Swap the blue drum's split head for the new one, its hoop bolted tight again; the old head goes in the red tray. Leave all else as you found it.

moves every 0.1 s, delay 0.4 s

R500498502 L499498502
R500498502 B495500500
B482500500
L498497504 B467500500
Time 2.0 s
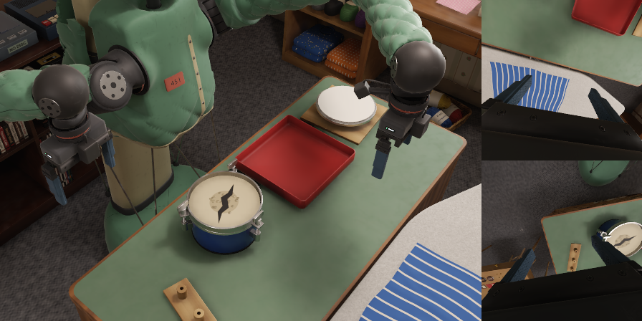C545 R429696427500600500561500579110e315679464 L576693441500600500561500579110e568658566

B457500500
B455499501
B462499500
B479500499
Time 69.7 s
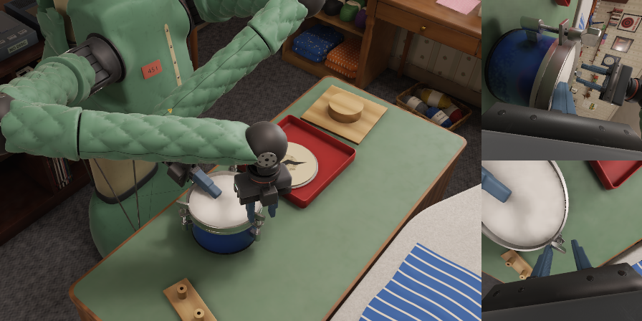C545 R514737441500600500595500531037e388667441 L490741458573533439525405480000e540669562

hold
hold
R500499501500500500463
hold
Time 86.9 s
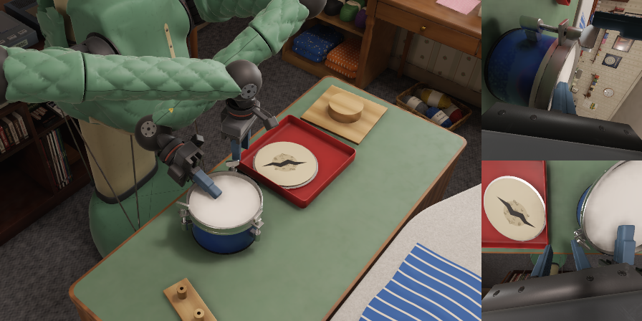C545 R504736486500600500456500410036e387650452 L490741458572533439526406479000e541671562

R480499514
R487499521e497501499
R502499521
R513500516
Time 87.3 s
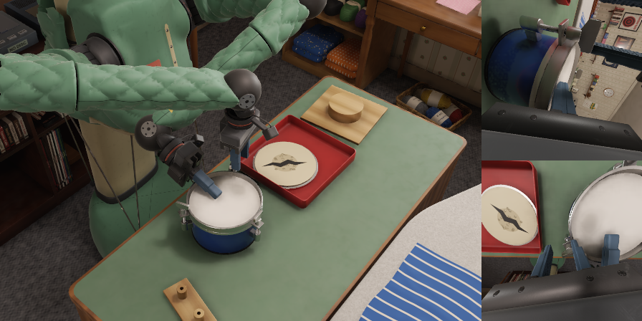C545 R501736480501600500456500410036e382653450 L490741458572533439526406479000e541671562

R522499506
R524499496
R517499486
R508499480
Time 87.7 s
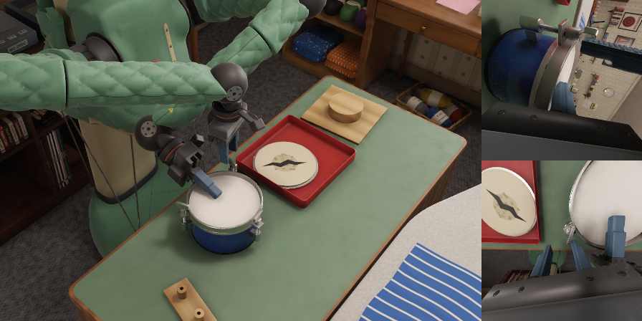C545 R496737486501600499456500410037e380652451 L490741458572533439526406479000e541670562

R494499482e490513491
R483499489
R477499500
R477499511
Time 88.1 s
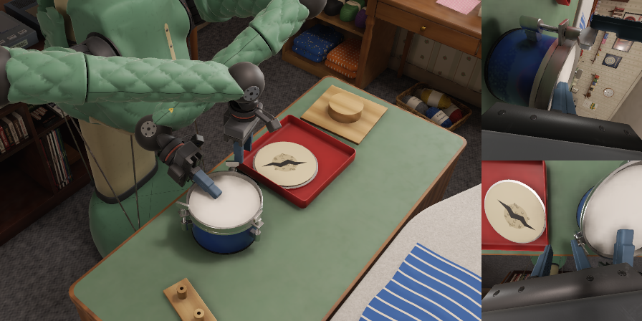C545 R505737485500600500456500410036e388650452 L490741458572533439526406479000e541670562

R485499519
R497499522
R510499518e519496502
R519499511e525498500
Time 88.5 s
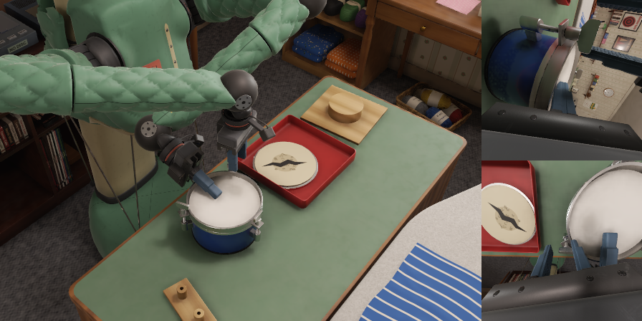C545 R500737480501600500456500410036e381654450 L490741458572533439526406479000e541670562

R523499499
R521499489 L500511502
R511499482
R499499480
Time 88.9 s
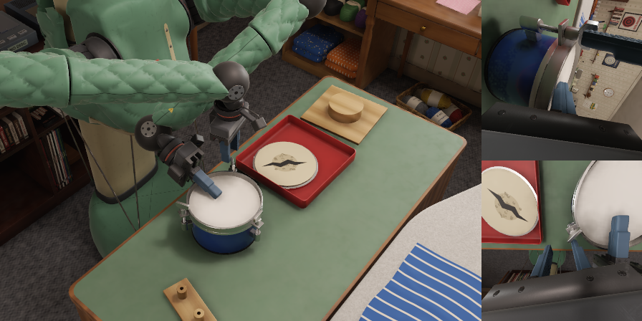C545 R498737487501600499456500410037e381651451 L490741458572533439526406479000e541670562

R486499487
R478499496e479511494
R477499507e482509496
R482499513e490504499
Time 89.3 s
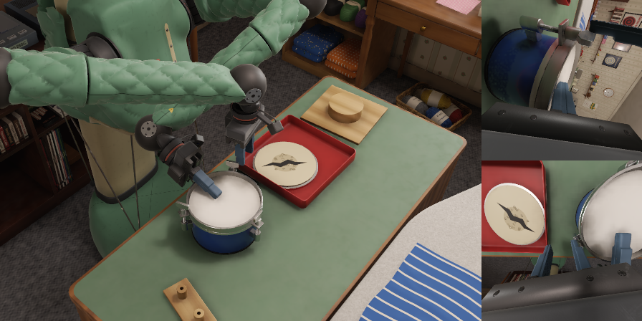C545 R505737485500600500456500410036e388651451 L490741458572533439526406479000e540670562

R495499503
R507499489
R508500489
hold
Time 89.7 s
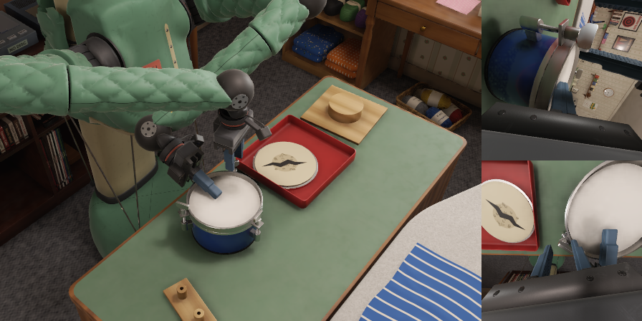C545 R498737481501600500456500410036e379654450 L490741458572533439526406479000e541670562

hold
hold
R500499501500500500464
hold
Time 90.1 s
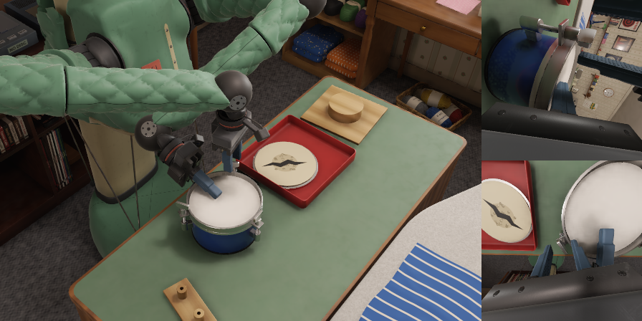C545 R498737479500600500456500410036e379655450 L490741458572533439526406479000e541671562

hold
hold
hold
hold
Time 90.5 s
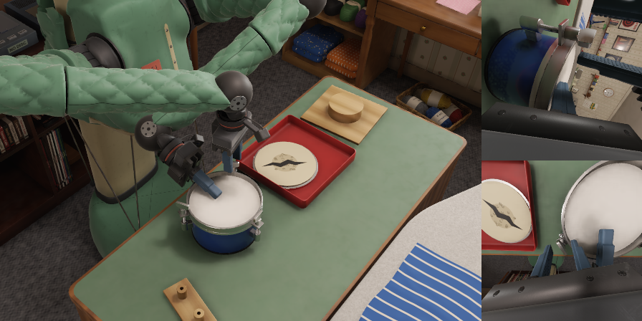C545 R498737479500600500456500410036e379655450 L490741458572533439526406479000e541670562

R500499502500502500500
R500499502500514500500
R500499502500525500500e503493504
R500499502500529500500
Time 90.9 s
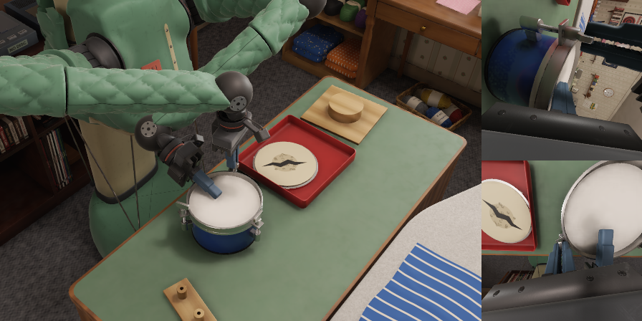C545 R498737479500600500456500410004e379655450 L490741458572533439526406479000e541670562

R500499502500529500500
R500499502500526500500e504492506
R500499502500523500500
R500499502500518500500
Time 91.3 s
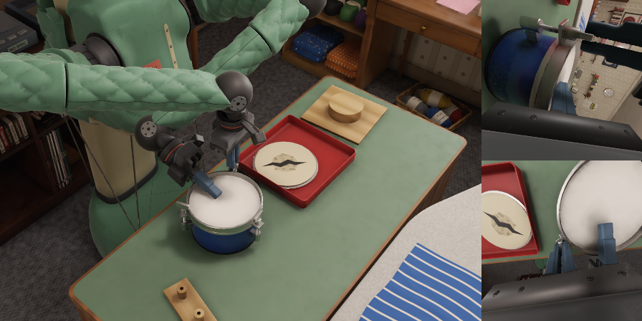C545 R498737479500600500440500420004e379652451 L490741458572533439526406479000e541670562

R500499502500512500500
R500499501500497500500 L500499501500500500500
hold
hold
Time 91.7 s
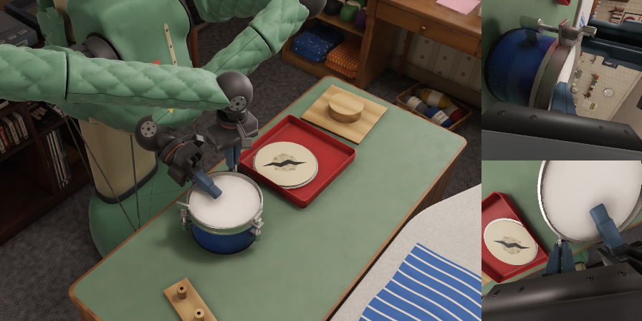C545 R498737479500600500414500449004e380647455 L490741458572533439526406479000e541670562

hold
hold
R500499501500502500526
hold
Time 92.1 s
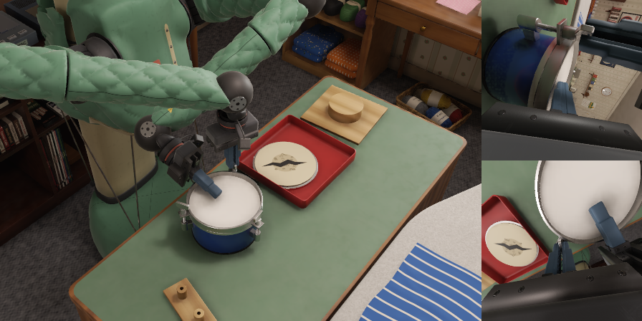C545 R498737479500600500414500449004e380647455 L490740458572531439524405480000e540670562

hold
hold
R500494502 L500498502501500501500
R500484502 L500487502502500502500
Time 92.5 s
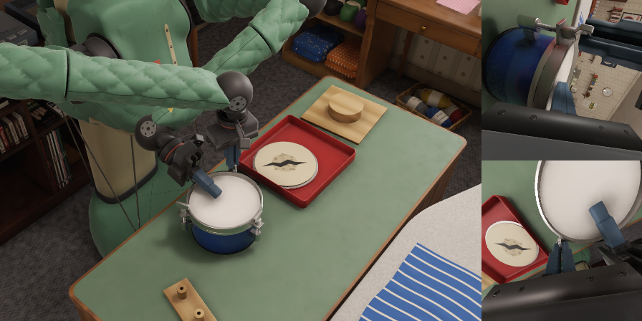C545 R498737479500600500414500449010e379647455 L490740457572532439525405480000e540670562

R501473503500500500507e498498502 L497477505502500502510
R504464506e501495504 L489472511502500502500
R507459510499500500522e506490507 L479474518502500502529
R512459514e513493504 L471479525
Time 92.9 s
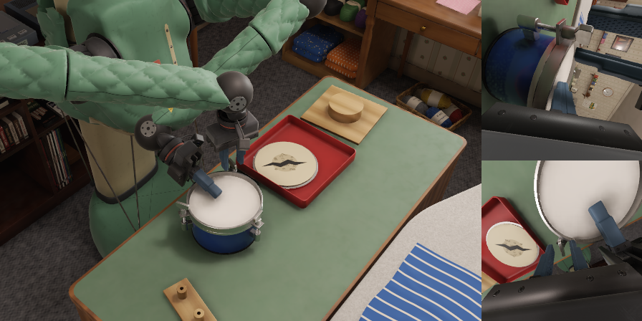C545 R498737479500600500413500450030e379646455 L490740457572532439525405480000e541670563

R514465515500500500508e516503496 L466484530500500500528
R513474511e515504496 L464486531e479481498
R509482508 L465485529500500500511e470469502
R503491506 L471487524e475474503
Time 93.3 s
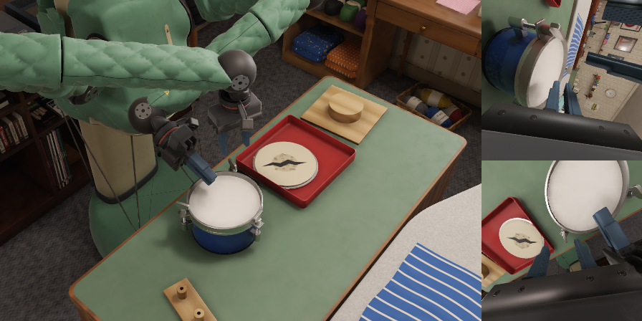C545 R499725480500600500413500450048e378642459 L487731460571537440528407476010e540664566

L479491519e480481503
L491495510e489490501
Le498500498
hold
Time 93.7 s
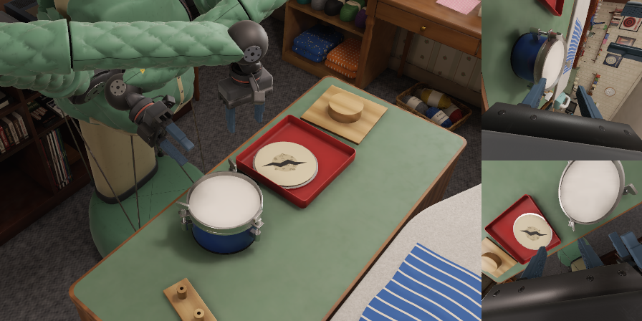C545 R505710485500600499413500450060e383641460 L471724474571537440528407476060e531654567

hold
hold
hold
hold
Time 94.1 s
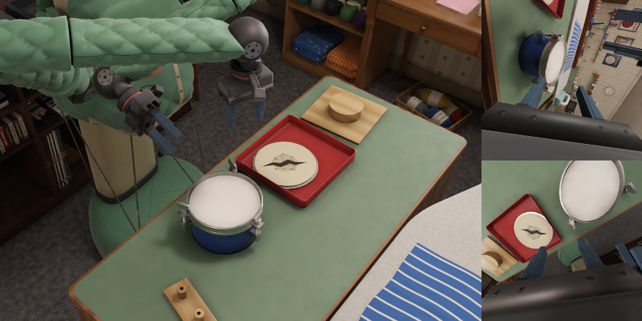C545 R505710486500600499413500450060e383640460 L465721479571537440528407476060e526648569

hold
R500499501
L500499501
hold
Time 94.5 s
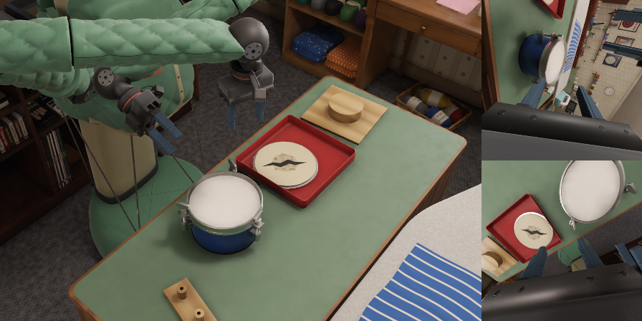C545 R505710485500600499413500450060e383640460 L465721479571537440528407476060e525648569

hold
hold
hold
hold
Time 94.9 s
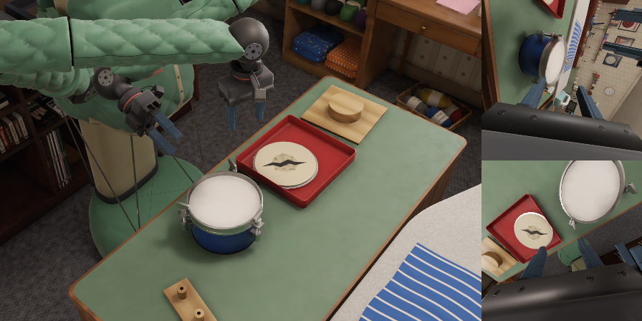C545 R506710485500600499413500450060e383641460 L466721479571537440528407476060e526648569

hold
hold
hold
hold
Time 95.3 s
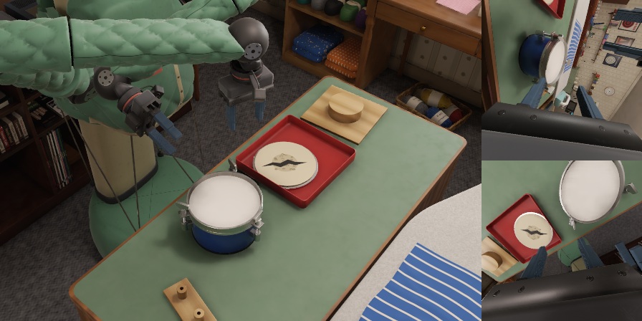C545 R505710485500600499413500450060e383641460 L465721479571537440528407476060e526648568

done
